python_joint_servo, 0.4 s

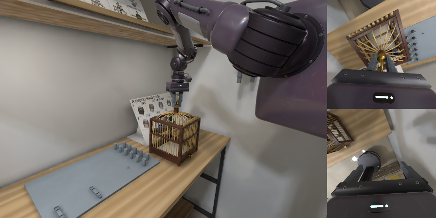R joints -17 139 24 111 -68 42 137, 439 -314 413, 0 0 -100, 0 -100 0, 110. L joints 117 7 -129 77 -61 34 -28, 563 60 280, 0 0 -100, 12 99 0, 24. Torso joints 829. Base. Camera -112 544 487, 83 -50 -27, -51 -86 4
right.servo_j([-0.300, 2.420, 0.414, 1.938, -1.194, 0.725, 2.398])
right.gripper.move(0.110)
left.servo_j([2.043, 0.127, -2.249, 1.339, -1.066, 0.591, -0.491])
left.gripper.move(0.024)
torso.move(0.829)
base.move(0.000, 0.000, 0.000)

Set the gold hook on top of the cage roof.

right.servo_j([-0.298, 2.419, 0.414, 1.940, -1.194, 0.725, 2.399])
left.servo_j([2.042, 0.134, -2.246, 1.346, -1.060, 0.585, -0.486])
left.gripper.move(0.054)
